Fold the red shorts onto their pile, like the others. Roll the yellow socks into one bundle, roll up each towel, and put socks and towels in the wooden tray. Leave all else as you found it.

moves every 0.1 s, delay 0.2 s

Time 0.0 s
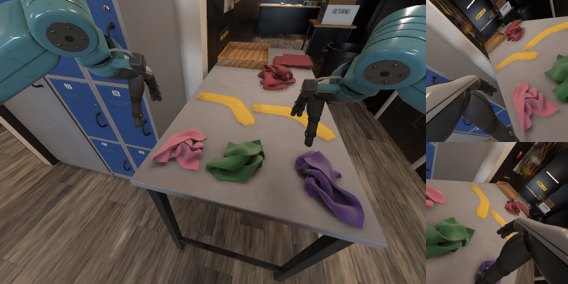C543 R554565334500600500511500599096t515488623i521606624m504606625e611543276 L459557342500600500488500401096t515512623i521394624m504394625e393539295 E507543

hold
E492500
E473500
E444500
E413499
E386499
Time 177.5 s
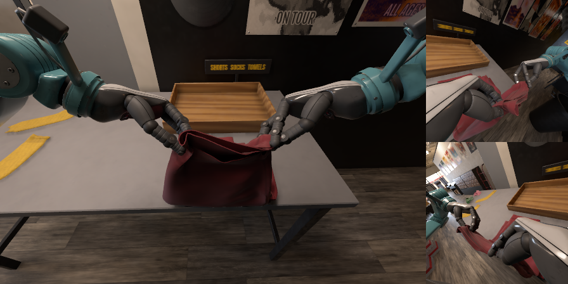C543 R523547302431546445456534583000t504551619i520538620m504566624e625533266 L487548302570546446458465416003t511458624i523441625m504439626e385554280 E500543

R498513525498508501500 L496512524498493499500
R499512525498507501500 L496512525498493499500
R499512525497506501500 L497512524497493499500
R498512525497506500500 L497512524497494500500
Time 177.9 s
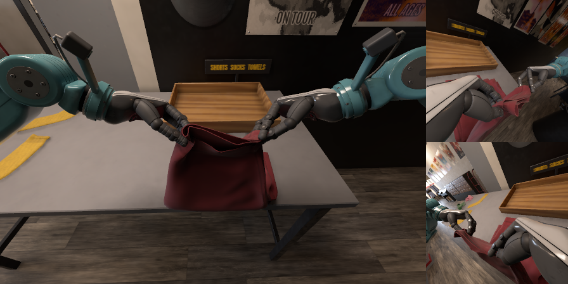C543 R522554314424543452466537587000t504551619i520538620m504566624e623536270 L485555314577543453467463413003t511457624i523441625m504439626e385558278 E500543

R498512525497506500500e492499511 L497511525497495500500
R499511524497505500500 L497511525496495500500
R499510524496505500500 L497511525496495501500
R498512525496505499500 L497512525496495501500
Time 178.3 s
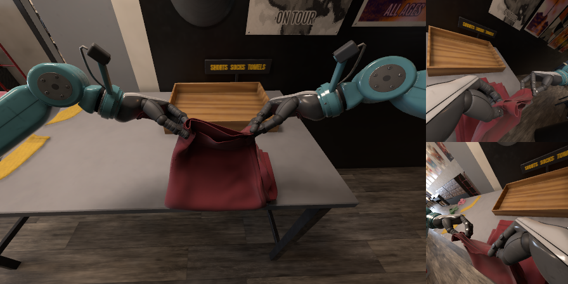C543 R521559325420540456473541587000t504551618i520538620m504566624e619537275 L484559325581540457474459413003t510457624i523441625m504439626e387560280 E500543

R498512525496505499500 L498512524496496500500
R498513524495504499500 L497513524495496500500
R498514523495503500500 L497514524495496501500
R498515523495502499500 L497515523495497501500
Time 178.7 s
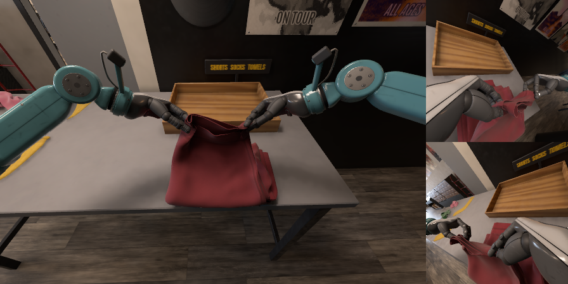C543 R520564336417538458479547585000t504551618i520538620m504566624e614539281 L483565335583537459479452414002t510457624i523441625m504438626e391561283 E500543

R498517522494502499500 L498516522494498501500
R498518520493502499500 L498518521493498501500
R498519519493502498500e484504513 L497519520493499502500
R498519518494502498500e482503514 L497520519494499502500e513499509
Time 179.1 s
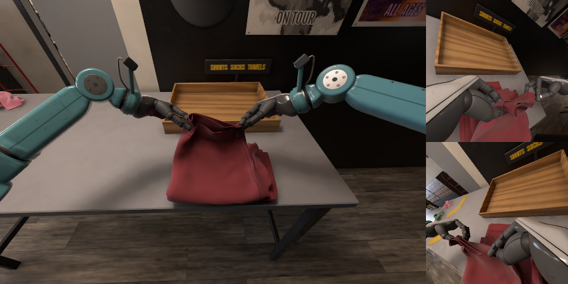C543 R518571345417535457481556581000t504551618i520538620m504566624e607542287 L482572345584535458483444419002t510457624i523441625m504438626e397563287 E500543

R498520518494501498500 L497520518493498502500
R498522517493501498500 L497521517493498502500
R498523517492501498500 L497522515493499502500
R498523517493501498500 L498522513493499502500
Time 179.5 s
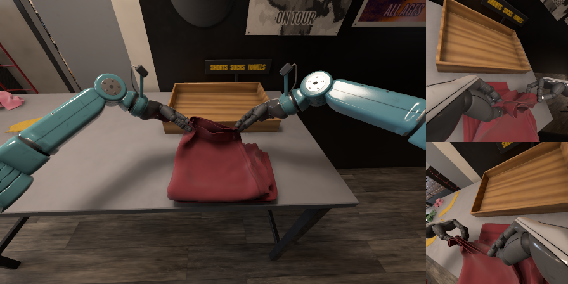C543 R517580353417532455484564575000t504551618i520538620m504566624e599545293 L481581353584532456485436425002t509457624i523441625m504438626e404563292 E500543

R499522517494502498500 L498521512493499502500
R499523516493502498500 L497521511493499501500
R499522515493501499500 L498521510493498501500
R499519512495501499500 L498518507495499502500
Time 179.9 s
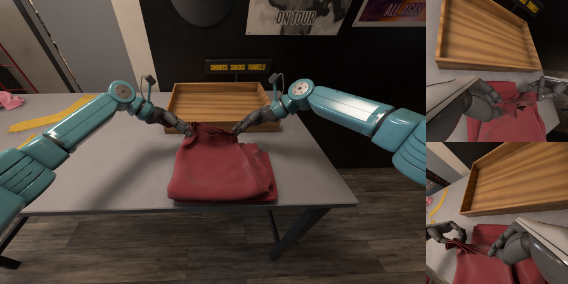C543 R517590360417529453487572568000t504551618i520538620m504566624e587550298 L480590358584529454487428432002t509457624i523442625m504438626e411564295 E500543

R500514508497501498500 L499512504497499501500
R500507503 L499505501498500501500
L499502500
R501501501500500500500
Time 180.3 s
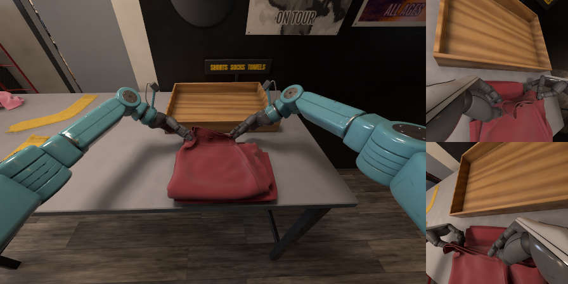C543 R516596363417528452488576564000t504551618i520538620m504566624e578554301 L480596360584527453489423437002t509457624i523442625m505438626e416565297 E500543

hold
hold
R501500505 L498500508
R502500509 L498501513
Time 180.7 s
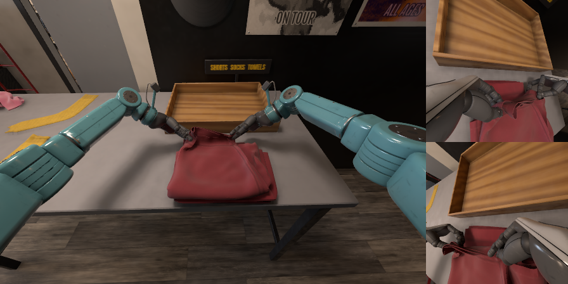C543 R516596363417527452488576564000t504551618i520538620m504566624e578554301 L480596360584527453489423437002t509457624i523442625m505438626e416565297 E500543

R502501507 L498501510
hold
hold
hold
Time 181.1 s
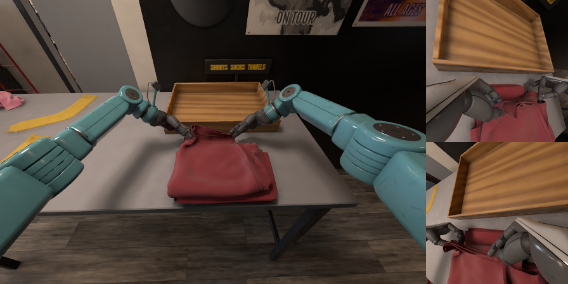C543 R516596366417527452488576564000t504551618i520538620m504566624e572554302 L480596364584527453489423437002t509457624i523442625m505438626e422562299 E500543

R501500501 L500500500
L500500500
hold
hold
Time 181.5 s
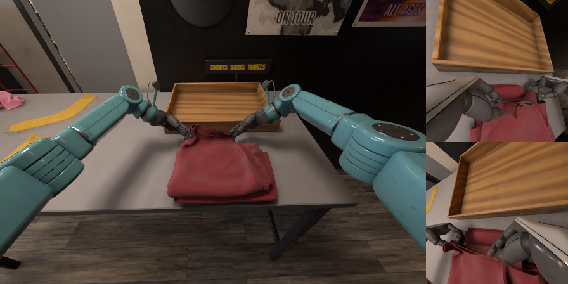C543 R516596366417527452488576564000t504551618i520538620m504566624e572554302 L480596364584527453489423437002t509457624i523442625m505438626e422562299 E500543

hold
Rt514517492i499491495 Lt510471485i497517492m500514494
Rt513505498i500502500m500495498 Lt508484493i497510496m500508496
Rt511486504i501519504m501500500 Lt507505499i498497499m500499498
Rt511475506i501531506m500502501 Lt507516501i500490501m500493499
Rt512473506i501528505m500503501 Lt506517501i500490501m500493500
Rt512476504i501525502 Lt503516501i500491501
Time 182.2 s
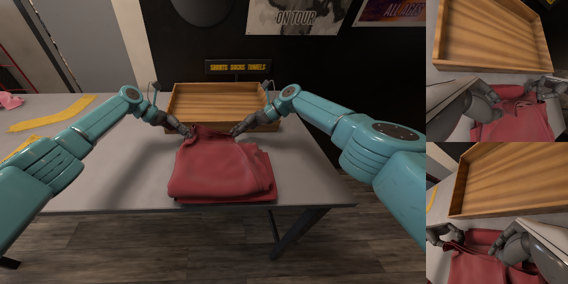C543 R517596366417527452489576564001t507542621i520550623m504566625e572554302 L480596364584527453489423437011t514463623i521438625m504437625e422562299 E500543

Rt503492501i500515499m500501500 Lt500506500i500497500m500498500
Rt499500500 Lt499500500i500501500
hold
R500500500499500500500i500501500
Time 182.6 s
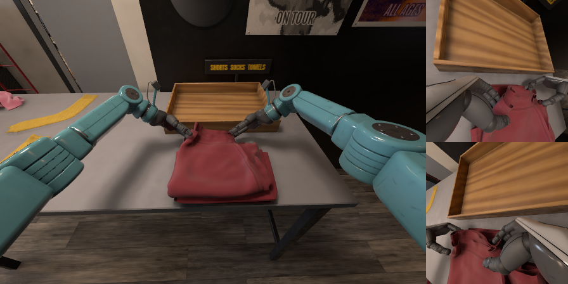C543 R517596366417528452489576564035t517523625i521576625m504570626e572554302 L480596364584527453489423437031t516476624i521430626m504431625e422562299 E500543

Ri500498501
Rt500501500i500496501
Ri500495501m500499500
Ri500495500
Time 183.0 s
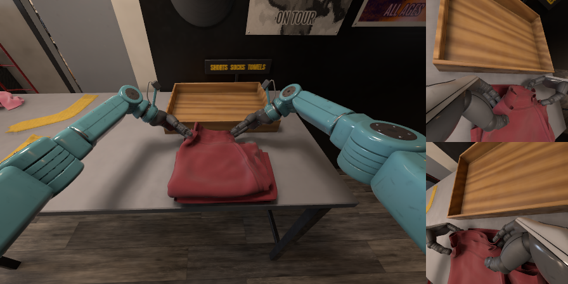C543 R517596366417527452489577563033t515525624i521576625m504569626e571554302 L480596364584527453489423437028t515475624i521432626m504431625e422562299 E500543

Ri500495500m500499500
hold
Ri499497499m500499499
Ri499497499
L501500500
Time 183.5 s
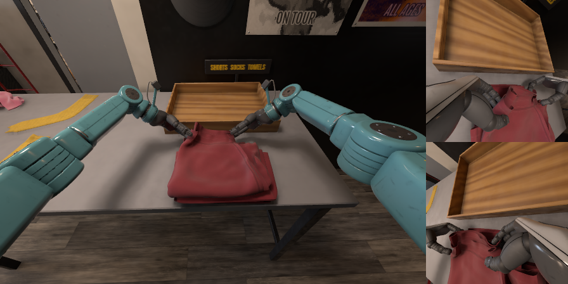C543 R517596366417527452489577563029t516525625i522570626m504568625e571554302 L480596364584527453489423437028t515475624i521432626m504431625e422562299 E500543

Rm501501500
Ri500499500
hold
Rm500502501
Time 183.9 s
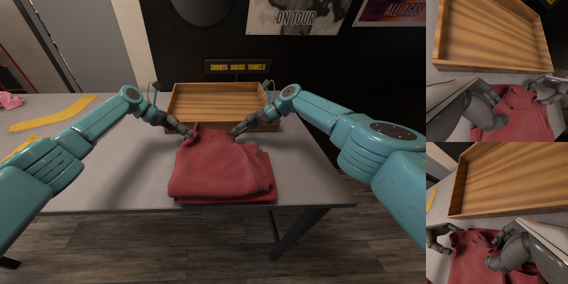C543 R517596366417527452489577563027t516525625i521568625m504567624e571554302 L480596364584527453489423437028t515475624i521432626m504431625e422562299 E500543

hold
R503500501 L496500501
R508499503 L491499503
R514498504 L485497504
R515497503e482498502 L481496504
R509498501i500500501e489498501 L485497503
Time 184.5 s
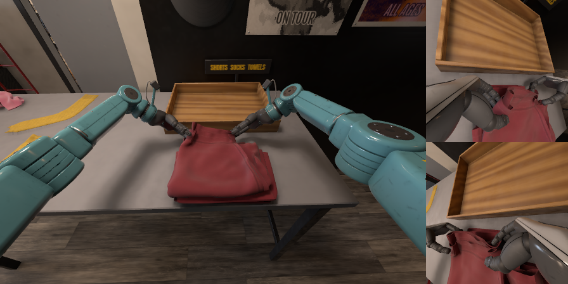C543 R519596367417527452488577563028t516525625i521568625m504568625e567554303 L477596365584527453489423437028t515475624i521432626m504431625e422561300 E500543

L494499501
R501500500
L500500500
Ri500500499
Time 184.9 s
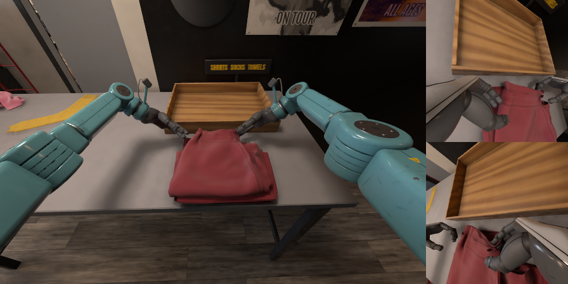C543 R522595367417527452489577563028t516525625i521568626m504569625e564553303 L472595365584527453489423437028t515475624i521432626m504431625e422559300 E500543

hold
Rm499500500 L500499500502501500500t500505500i500495500m500495500
L499496498505503501500t500506500i500494500m500494500
L497493495508506501500
L497491492511508502500m500498500
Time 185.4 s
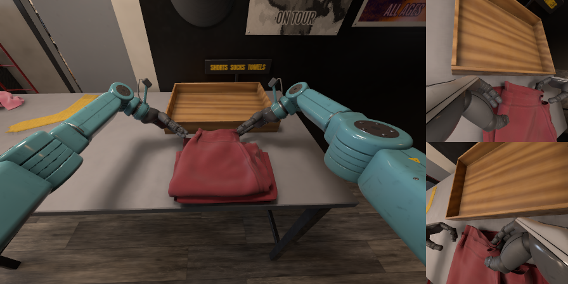C543 R522595367417527452489577563029t516525625i521568625m504569625e564553303 L472595365583528453489424436030t515476624i521431626m504430625e422559300 E500543

Rm501499500 L497489491513510503500
L497489491514511503500
L498489492514511503500
Ri499500500 L499490493514511502500
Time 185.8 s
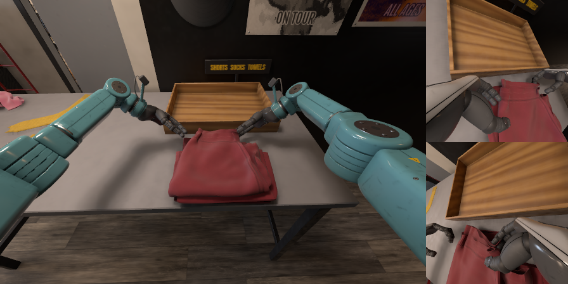C543 R522595367417527452489577563028t516525625i521568625m504569625e564553303 L471591362575540448482436425040t515480624i521426626m504426625e414560297 E500543

L499491494514511502500
L499493494514511503500
L500494495514511503500
L501496497514512503500
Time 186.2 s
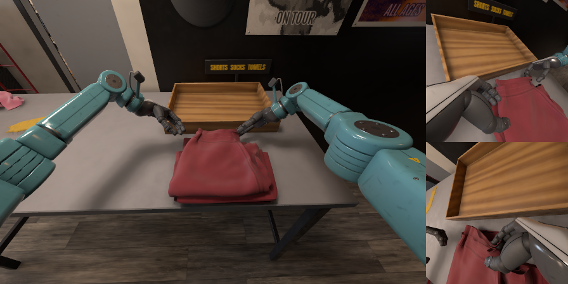C543 R522595367417527452489577563028t516525625i521568625m504569626e564553303 L470588359566553447473450417040t515481624i521426626m504426625e410560296 E500543

L501497499514512503500
L502498499513511503500
L502499499513511504500e498496500
Ri501500500 L503499500513511504500
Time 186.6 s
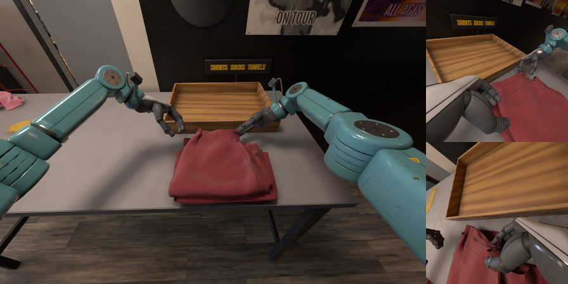C543 R522595367417527452489577563028t516525625i521568625m504569626e564553303 L470586358552569450458469414040t515481624i521426626m504426625e408559295 E500543

L504498500514511504500
Rm500499499 L505499500514511504500
L505500500513512504500
L505500501513512504500
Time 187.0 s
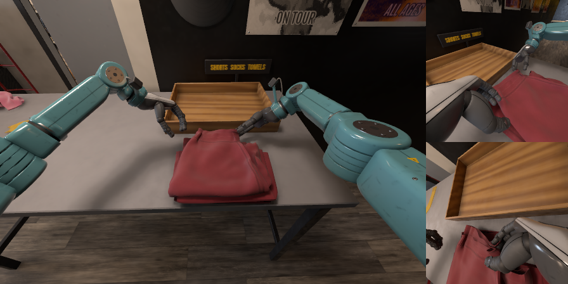C543 R522595367417527452489577563028t516525625i521568625m504569626e564553303 L470586358541580456448482417040t515481624i521426626m504426625e408558295 E500543

Ri499500500 L506500501513511504500
L506500500513511504500
L506501500513512505500
L506501501513512505500
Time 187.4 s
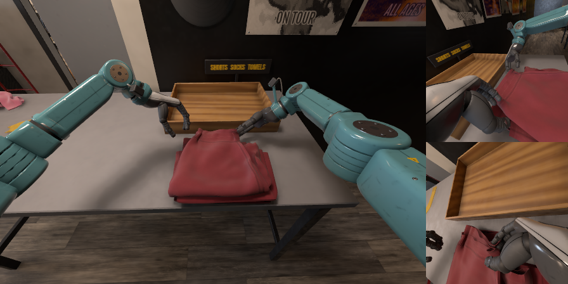C543 R522595367417527452489577563028t516525625i522568625m504568625e564553303 L472586359529590467434494425040t515481624i521426626m504426625e409558296 E500543

Rm501500501 L506500501513511505500
L505501500513511505500
L505501501512512504500
Ri500501501 L506501502512512504500
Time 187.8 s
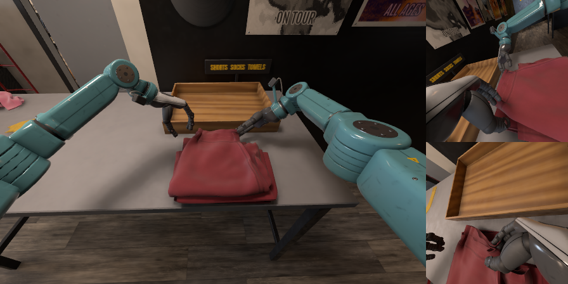C543 R522595367417527452489577563028t516525625i521568625m504568625e564553303 L474587359517597482422502437040t515481624i521426626m504426625e409558296 E500543

L506501502512512505500
L506502502513512506500e501497501
L506503503513512506500
Rm499500500 L506503504512512505500
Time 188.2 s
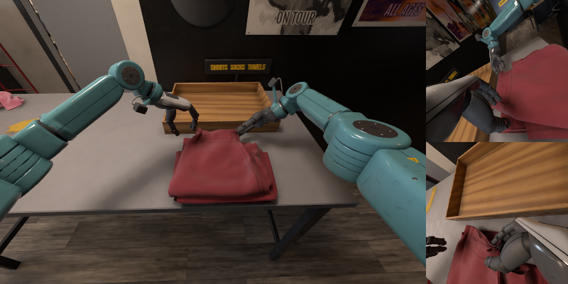C543 R522595367417527452489577563028t516525625i521569626m505569626e564553303 L476588361507600500411507455040t515481624i521426626m504426625e410558296 E500543

Ri500500499m499500499 L506504504512512505500
L506505505512511506500
L506507506512512506500
L507509507512513506500
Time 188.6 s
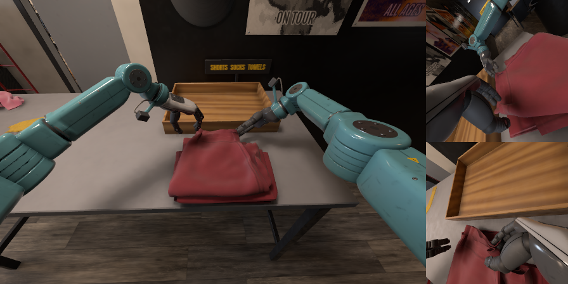C543 R522595367417527452489577563028t516525625i521569626m504569626e564553303 L479589363501599516404506471040t515481624i521426626m504426625e411558297 E500543

Rm501499500 L507515506509511505500
L507523506505509503500
Ri500499500 L506526505502506501500
L504522503501503500500
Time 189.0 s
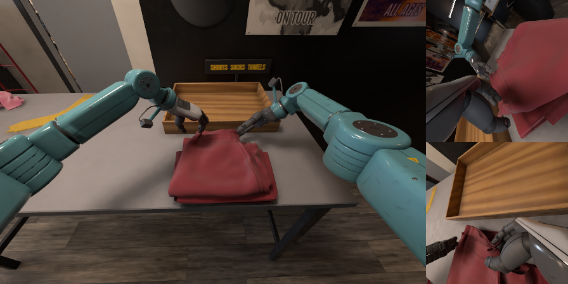C543 R522595367417527452489577563028t516525625i521569625m504568625e564553303 L482594367497594533400500491040t515481624i521426626m504426625e415561298 E500543

L502514502
L500506501500501500500
L500502500
hold
